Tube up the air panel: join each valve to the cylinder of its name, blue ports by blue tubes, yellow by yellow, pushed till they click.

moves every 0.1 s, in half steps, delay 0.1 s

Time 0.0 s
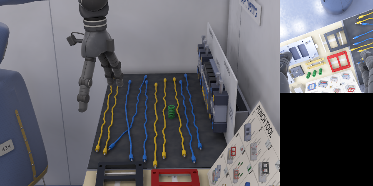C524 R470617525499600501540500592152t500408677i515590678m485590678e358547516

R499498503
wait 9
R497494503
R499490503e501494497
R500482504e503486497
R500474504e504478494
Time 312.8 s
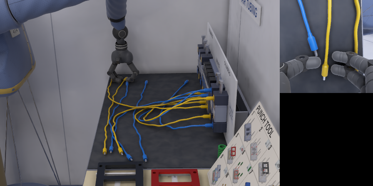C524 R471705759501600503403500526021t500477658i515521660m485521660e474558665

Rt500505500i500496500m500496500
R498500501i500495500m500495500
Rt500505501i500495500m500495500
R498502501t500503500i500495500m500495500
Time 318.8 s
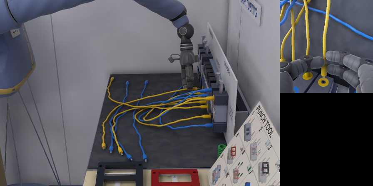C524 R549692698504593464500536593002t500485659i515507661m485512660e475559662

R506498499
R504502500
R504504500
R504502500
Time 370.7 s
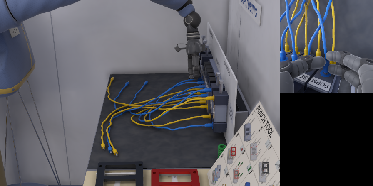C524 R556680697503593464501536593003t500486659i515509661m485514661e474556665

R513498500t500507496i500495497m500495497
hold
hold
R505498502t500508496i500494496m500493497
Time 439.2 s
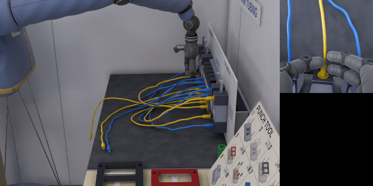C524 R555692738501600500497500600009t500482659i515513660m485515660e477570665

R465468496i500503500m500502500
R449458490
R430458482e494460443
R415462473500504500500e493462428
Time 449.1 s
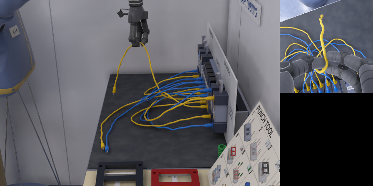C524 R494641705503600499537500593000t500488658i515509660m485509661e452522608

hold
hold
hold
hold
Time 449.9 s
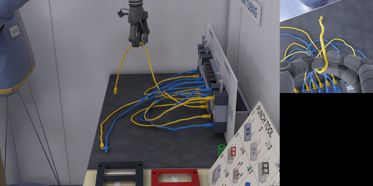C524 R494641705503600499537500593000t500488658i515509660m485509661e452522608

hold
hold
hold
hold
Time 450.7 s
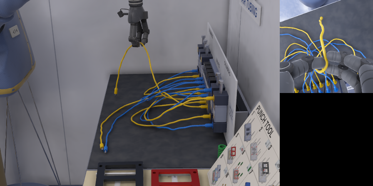C524 R494641705503600499537500593000t500488658i515509660m485509661e452522608

hold
hold
hold
hold
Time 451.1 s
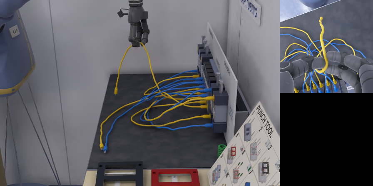C524 R494641705503600499537500593000t500488658i515509660m485509661e452522608

hold
hold
hold
hold
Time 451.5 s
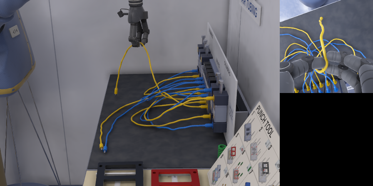C524 R494641705503600499537500593000t500488658i515509660m485509661e452522608

hold
hold
hold
hold
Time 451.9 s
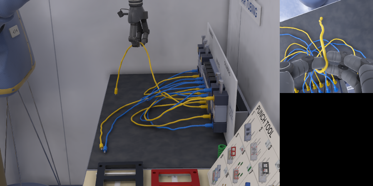C524 R494641705503600499537500593000t500488658i515509660m485509661e452522608

hold
hold
hold
hold
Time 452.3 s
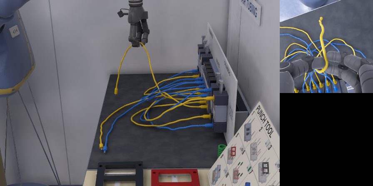C524 R494641705503600499537500593000t500488658i515509660m485509661e452522608

hold
hold
hold
hold
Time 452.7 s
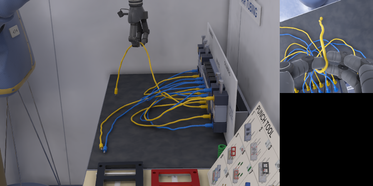C524 R494641705503600499537500593000t500488658i515509660m485509661e452522608

hold
hold
hold
hold
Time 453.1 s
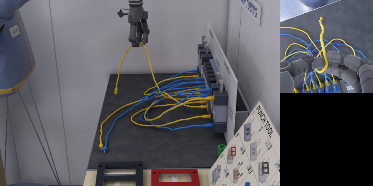C524 R494641705503600499537500593000t500488658i515509660m485509661e452522608

hold
hold
hold
hold
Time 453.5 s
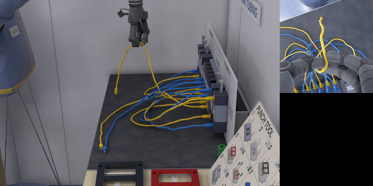C524 R494641705503600499537500593000t500488658i515509660m485509661e452522608

hold
hold
hold
hold
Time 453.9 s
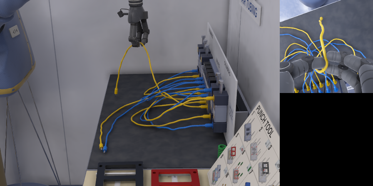C524 R494641705503600499537500593000t500488658i515509660m485509661e452522608

hold
hold
hold
hold
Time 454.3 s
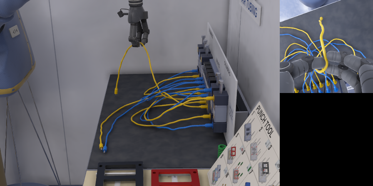C524 R494641705503600499537500593000t500488658i515509660m485509661e452522608

hold
hold
hold
hold
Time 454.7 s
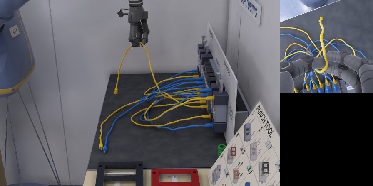C524 R494641705503600499537500593000t500488658i515509660m485509661e452522608

hold
hold
hold
hold
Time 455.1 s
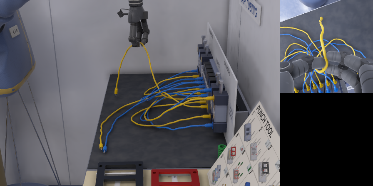C524 R494641705503600499537500593000t500488658i515509660m485509661e452522608

hold
R496496506500506500500
R495496509500514500500
R494496511499520498500
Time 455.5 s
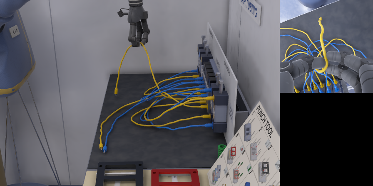C524 R493641706503600499542499591000t500488658i515509660m485509661e452522609

R495496513499524498500
R494496516500528500500e506504513
R492496517500532500500e507504515
R492496515500534500500e510508511
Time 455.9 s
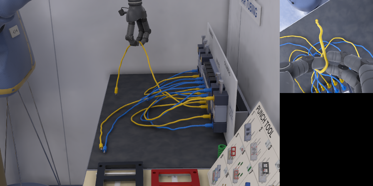C524 R493641708503600498557500582000t500488658i515509660m485509661e453523611

R492498515500534500500e509508509
R492500512500532500500e500494515
R492500512500532500500e494480520
R491498513500534500500e497488517
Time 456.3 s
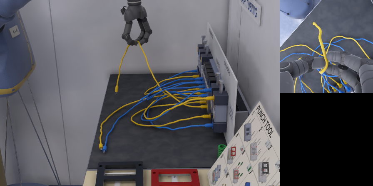C524 R492641710502600497576500565000t500488658i515509660m485509661e454522614

R491500513500534500500e504504509
R492502512500534500500e511514504
R492504510500534500500e511514504
R492504510500530500500
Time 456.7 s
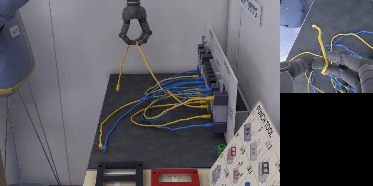C524 R490642713502600497590500543000t500488658i515509660m485509661e454521616

R491504509500524500500
R491502509500518500500
R493504508500514500500
R491506509500510500500
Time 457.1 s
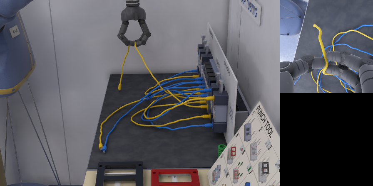C524 R489644714501600497597500526000t500488658i515509660m485509661e456524617

R489508510
hold
R495500504
hold
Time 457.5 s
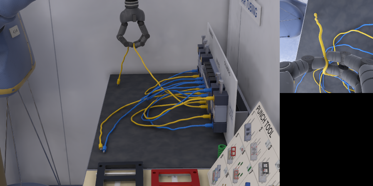C524 R488645715501600497597500524000t500488658i515509660m485509661e457525618

hold
hold
hold
hold
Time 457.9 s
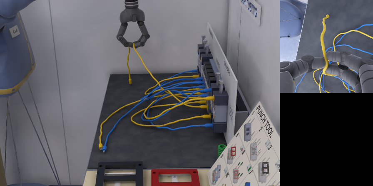C524 R488645715501600497597500524000t500488658i515509660m485509661e457525618

hold
hold
R496504486
R494514468
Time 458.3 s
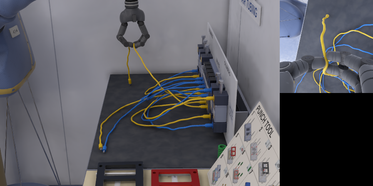C524 R488645715501600497597500524000t500488658i515509660m485509661e457525618

R492524455e497514460
R492530449e498516457
R491538447e499524454
R491548447
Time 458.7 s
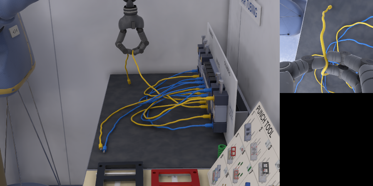C524 R486653703501600497597500524000t500488658i515509660m485509661e456529607

R491554451
R491556458
R490562465e510538473
R492564473e511538482
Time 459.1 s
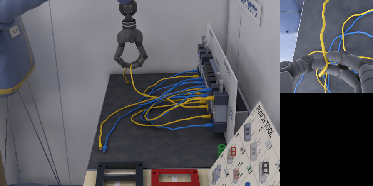C524 R485664694500600497597500524000t500488658i515509660m485508660e457535600

R493568479e516544486
R493570485
R495572494
R496572500
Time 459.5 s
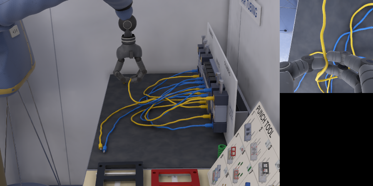C524 R483682689500600497597500524000t500488658i515509660m485508660e461547597

R496568506e523548511
R496562511499500498500e521540517
R499552512e518538516
R498542510e515534508
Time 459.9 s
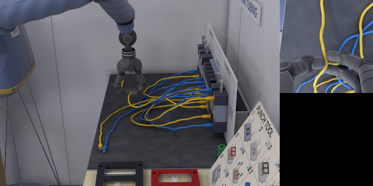C524 R483696691501600496597500524000t500488658i515509660m485508660e466556601

R497530508
R497520508
R498508505
hold
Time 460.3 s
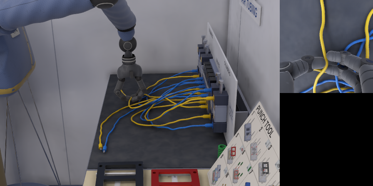C524 R483701692501600497597500524000t500488658i515509660m485508660e468559603

R498498501
hold
Rt500504498i500496498
R494498505t500498499i500503499m500503499
R488500508t500486502i500515500m500516500
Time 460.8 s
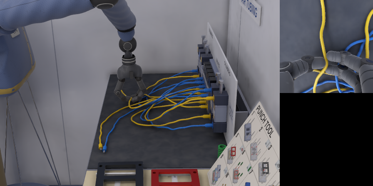C524 R483701692501600497597500524000t500488658i515509660m485508660e468560603

R486500509t500479500i500522500m500522500
R488500508t500479501i500521501m500522501
R489500505t500484499i500513500
R489500505t500494500
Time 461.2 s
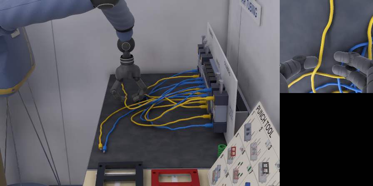C524 R481702693501600497597500524036t500469659i515528660m485527660e468560604

R492500506t500500499
R494500505t500503500
R495498504
hold
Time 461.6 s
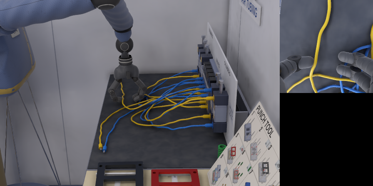C524 R479702694501600497597500524047t500464658i515534660m485533660e469561604

hold
hold
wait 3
R491498500
R481498498
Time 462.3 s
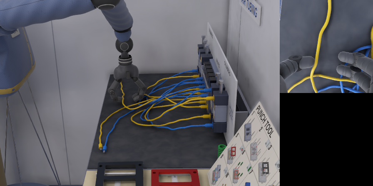C524 R479702694501600497597500524046t500465659i515534660m485533660e469561604

R476498496e497498493
R473498495
R477494498
R481490498
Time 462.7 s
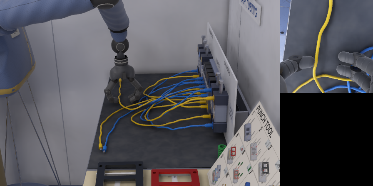C524 R474702693501600497597500524046t500465659i515534660m485533660e468560603

R491480500
R496468502
R499456503
R501450502e487470491
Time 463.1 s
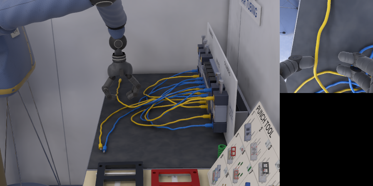C524 R473697693501600497597500524046t500465659i515534660m485533660e467558602

R501454502e487466495
R502464504
R500480504
R499492503
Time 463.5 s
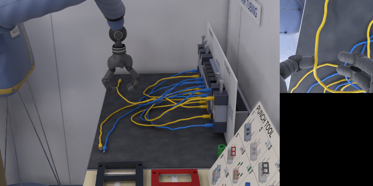C524 R473689693501600497597500524046t500465659i515534660m485533660e464551601

hold
hold
hold
R504502505t500497503i500505505m500505505
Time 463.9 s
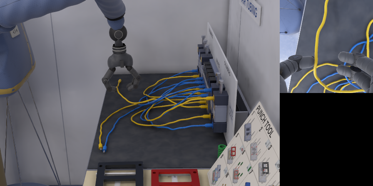C524 R473689693501600497597500524046t500465659i515534660m485533660e464550601

R511506506t500490513i500513518m500513518
R516508506t500484517i500515516m500515516
R518510505t500488513i500510510
R516510506i500504503m500504503
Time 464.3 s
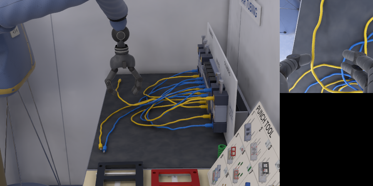C524 R476690694501600497597500524074t500452673i515548676m485548677e465551602

R513508505m500502501
R513506505
R511504506t500499499
R509504505t500499500
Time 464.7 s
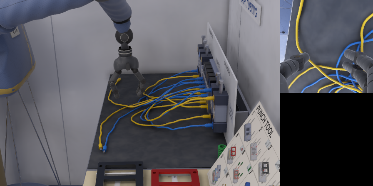C524 R480693694501600497597500524079t500449677i515550678m485550678e466554603

R506504504
R506504504
R505502502
hold
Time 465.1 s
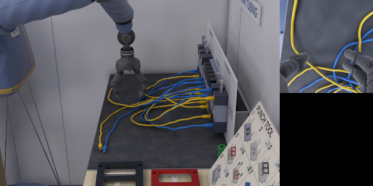C524 R482694695501600497597500524080t500448677i515550678m485550678e467555604

R499498503
hold
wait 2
R495482509t500508493i500492493m500492493
R494464516500498500500t500512488i500488488m500488488e494476507
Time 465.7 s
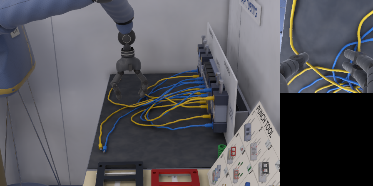C524 R482694695501600497597500524080t500448677i515550678m485550678e467555604

R489458529500494500500t500512487i500487484m500487484e496470520
R485462540500488500500t500512488i500488488m500488488
R485474540500476500500t500509492i500489493m500489493
R490480535500468500500i500490498m500490498
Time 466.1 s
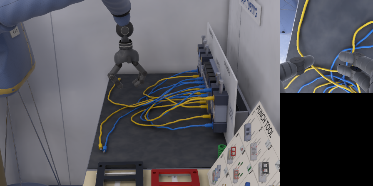C524 R480686701501600497595500531046t500465661i515533661m485533661e466549608

R490486531498464501500t500503499i500489500m500489500
R489488529498464501500t500503500i500495500m500495500e502486528
R489490529500464500500t500505501i500495500m500495500e500486524
R489490529500462500500t500506500i500498500e501490522
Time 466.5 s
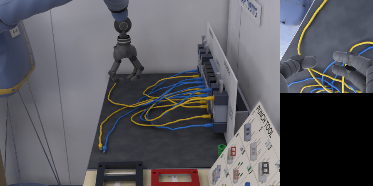C524 R478683708502600497583500555030t500470658i515523660m485523660e467546615

R490492527500462500500e502492519
R490494527500464500500t500504500e502494519
R490494527500464500500t500500499i500499500e502494519
R492494526500464500500t500501499i500497499m500498499e502494519
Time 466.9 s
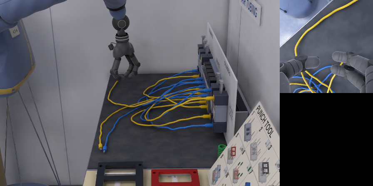C524 R476682714503600498562500579022t500476659i515521660m485520660e467542621

R492494526500464500500i500499500m500499500e502494519
R489496525500464500500t500503500i500498499m500498499e501496517
R491496524500464500500t500502501i500501500m500501500e500496520
R491496524500464500500
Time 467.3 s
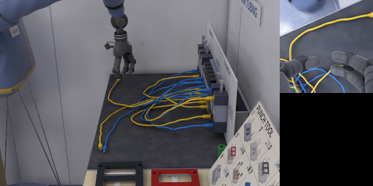C524 R475682719503600499541500591019t500477658i515519660m485519660e467541625

R491498524500464500500
R491498524500464500500
R491498524500464500500
R491498524499464498500e499492522
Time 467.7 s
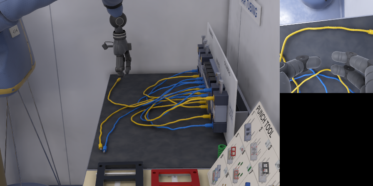C524 R473681723503600500514500599020t500478659i515520660m485520660e467540630

R492498526499464498500e499490522
R492498526500464500500e499494522
R491498524500464500500
R490500522500464500500
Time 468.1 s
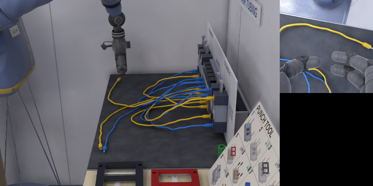C524 R472682728504600500487500599020t500478659i515520660m485520660e467537635

R491500524500462500500
R491500524500464500500
R491500524500464500500e499494522
R489502525500464500500
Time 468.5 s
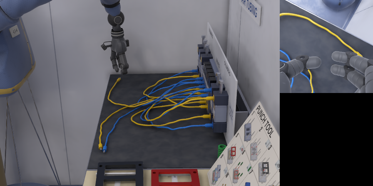C524 R470682733503600502460500592020t500478659i515520660m485520660e467537639

R490502527500464500500
R492502526500464500500
R492502526500462500500
R490502527500464500500e497496528
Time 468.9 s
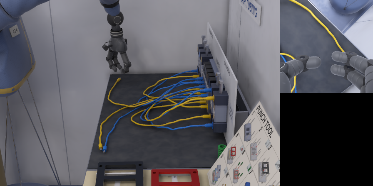C524 R469683738502600503436500577020t500478659i515520660m485520660e467535645

R490504527499464498500
R491504528499464498500
R489506529500464500500
R491508528500464500500
